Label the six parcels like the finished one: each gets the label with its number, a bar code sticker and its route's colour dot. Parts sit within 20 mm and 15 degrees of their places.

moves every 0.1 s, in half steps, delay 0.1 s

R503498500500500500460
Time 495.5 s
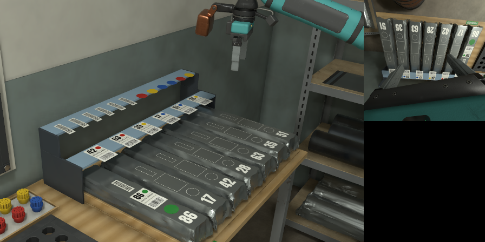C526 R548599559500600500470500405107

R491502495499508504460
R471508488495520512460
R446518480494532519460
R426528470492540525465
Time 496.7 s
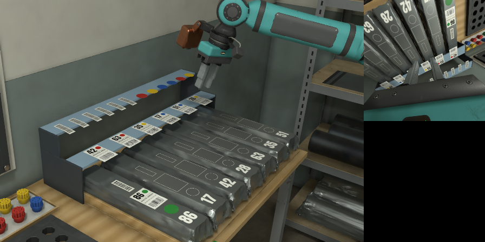C526 R516617544467594499427474437030

R419564456489546528500
R420566454489544528500
R421566457490544526500
R421568457492544527500
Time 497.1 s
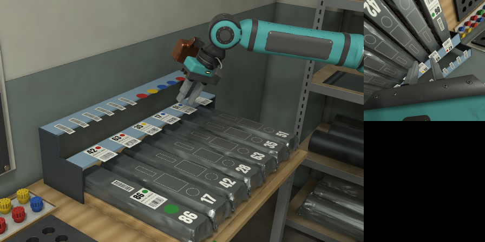C526 R504627537455589504419461457030

R421568460492544527500
R422568461492544527500
R422568464490544526500
R421568466490544526500
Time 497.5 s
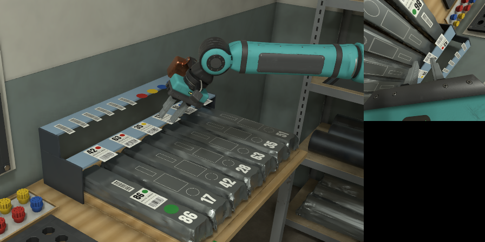C526 R493637532446583511417449475030

R418570469490544526500
R419568472492544527500
R415570476492546527500
R414568480492546527500
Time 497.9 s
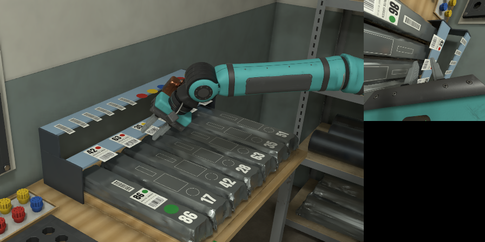C526 R480648528439576521422438497030

R411568486490544526500
R412566495489544528500
R410562503489544528500
R407558515492544527500
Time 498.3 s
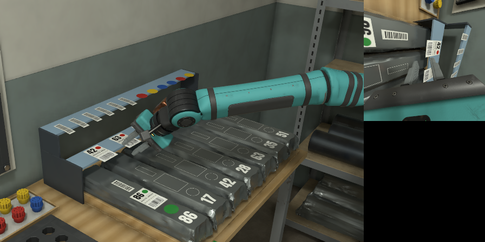C526 R467658526435569532433428518030

R416548523492542525500
R431536527493538523500
R456520523496528517500
R477508514
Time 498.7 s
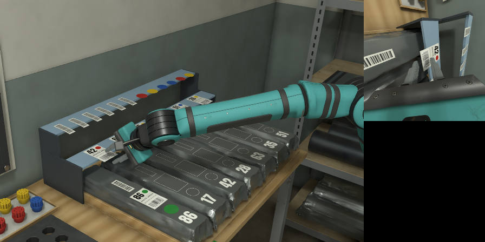C526 R455665529435563543447422533030

hold
hold
R500496503
hold
hold
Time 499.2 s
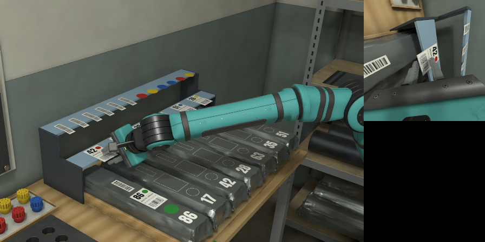C526 R453666530435561545449421535030

hold
hold
R506494502
R506492502
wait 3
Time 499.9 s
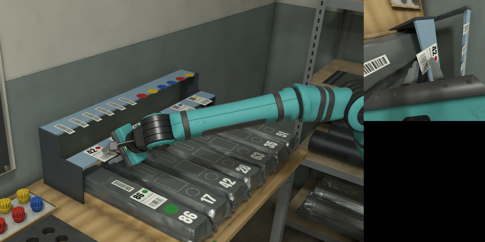C526 R454665530435561545449421535030

R502488504
R502480504499500502470
R502478504
hold
hold
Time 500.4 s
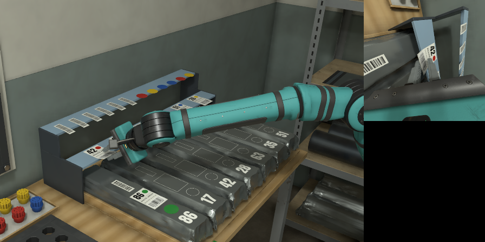C526 R454663531435561545450421535000

R502490501500500500500
R500472503
R499450504
R498426506
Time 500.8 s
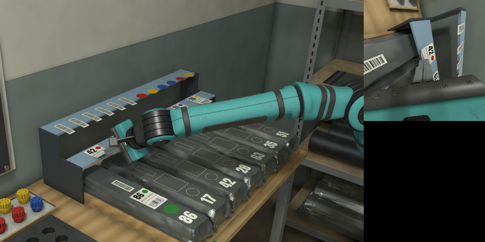C526 R453660531435561545449421535000

R505416504
R532424496498500499500
R570440490497500497500
R608460488
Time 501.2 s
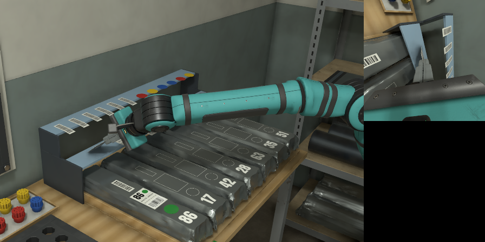C526 R455651531436562545449421535000

R634476495497500495500
R645492504497500495500
R648502513497500495500
R650514520497500495500
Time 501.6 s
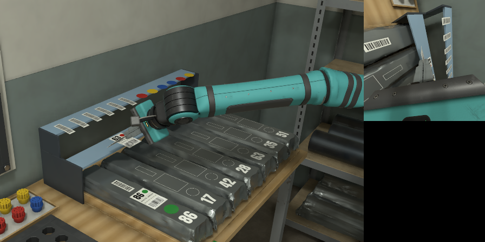C526 R476647530437564544447423536000

R650520522495502493500
R649526527
R646534527495500493500
R642544529495500493500
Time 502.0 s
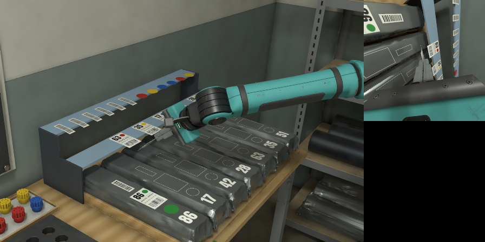C526 R498651534439566543446425538000

R634554529
R607560524497500495500
R575558518
R542542510498500496500
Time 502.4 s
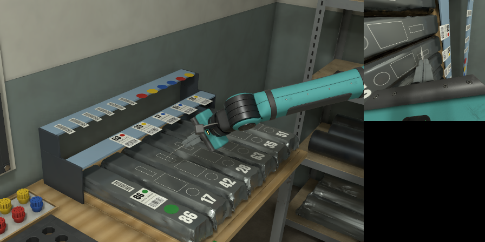C526 R516660537440568541444427539000

hold
hold
hold
hold
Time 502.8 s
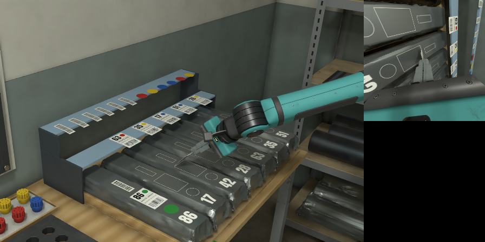C526 R518663538441569541443428540000

hold
R511514496491502489500
R519532490484500478500
R523550486478500470500
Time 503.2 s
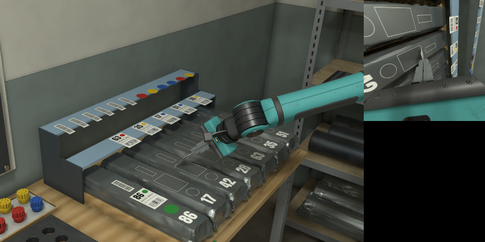C526 R519664537444573539441431542000

R522558487478500467500
R516552490478500470500
R510540495480500472500
R503522500478500470500
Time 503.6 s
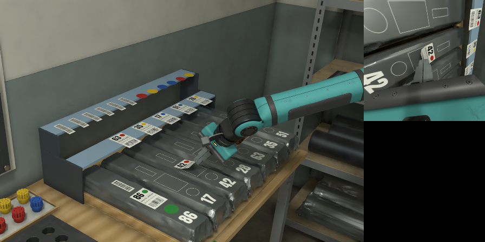C526 R521672536455583532432445548000

R500510503478500467514
R500504503473500464500
R502504501472500459521
R502506501470500458500
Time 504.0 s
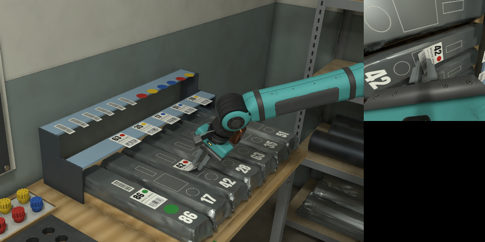C526 R521675536473594520423466554024

R501510498469498457508
R505514497469498457500
R510518495470498458500
R510514495477500469500
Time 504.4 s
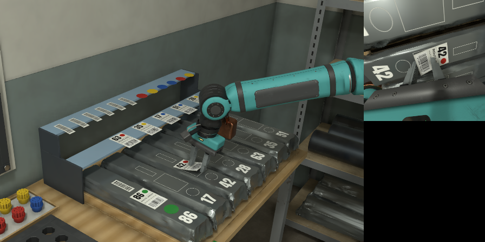C526 R522677535495600504418493557032

R507510498486500483514
R504504498494500492500
hold
hold
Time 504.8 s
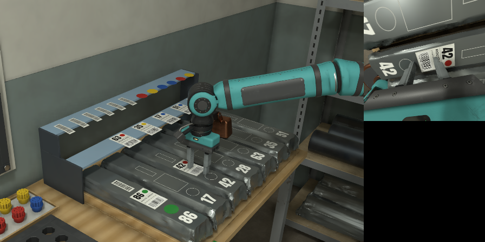C526 R522678535502600498418503557046

hold
R493482502508500512500
R479458506517500526500
R451438513525500538500
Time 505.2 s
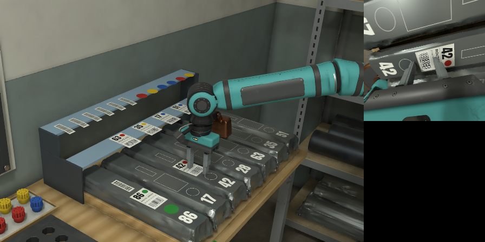C526 R520675535496600503418495557046

R426426521528500543484
R401436528530500545500
R385448532531500546500
R379462535531500546500
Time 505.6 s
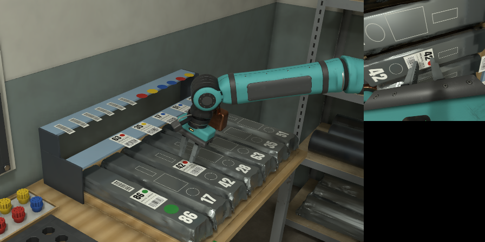C526 R506666539474595518422468554030

R375472537531500546500
R374480541531500546500
R373486543533500547500
R374496547533500547500
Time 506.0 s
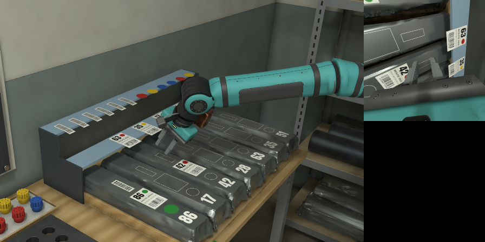C526 R487664545454582533432443547030

R380502549531500546500
R398508547527500542500
R422508541524500537500
R452506527
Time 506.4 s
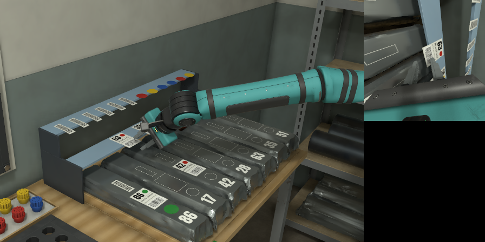C526 R471665552438566543446425538030

R477502514
R492500506505498507500
hold
hold
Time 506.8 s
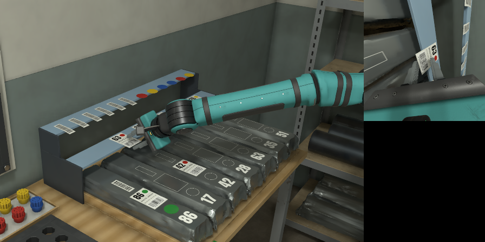C526 R469666553436562545449422535030

hold
R503486500
R503478500500500500470
R503476500
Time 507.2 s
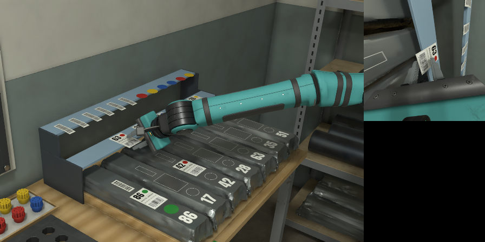C526 R469664553435562545449421535014

hold
hold
R504490501
R503472503
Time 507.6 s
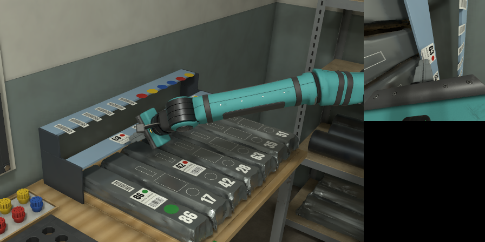C526 R469663553435562545449421535000

R499448504
R498426506
R505416504
R538422502
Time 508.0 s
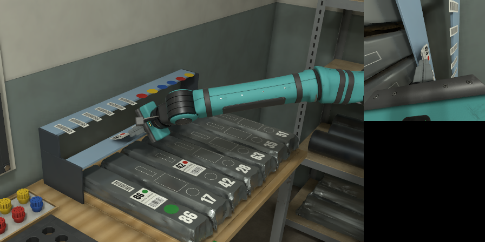C526 R469655554435562545449421535000

R577440500498500499500
R616460511497500497500
R639476523
R651490536495502496500
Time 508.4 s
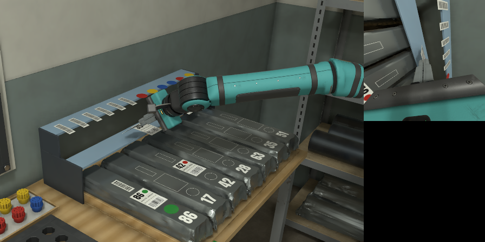C526 R482647555436563544448422536000

R653500546497502495500
R654508552497502495500
R653514556497500495500
R651518558497500495500
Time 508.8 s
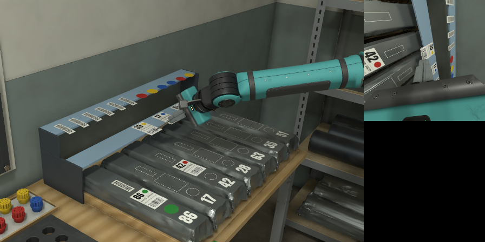C526 R505648562437565544447424537000

R652520561497500495500
R650526562497500495500
R646532564497500495500
R645542562497500495500
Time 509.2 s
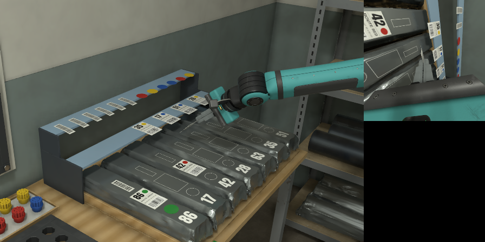C526 R530653572439567542445426538000

R636550560497502495500
R611554549
R579554534498502496500
R544540520
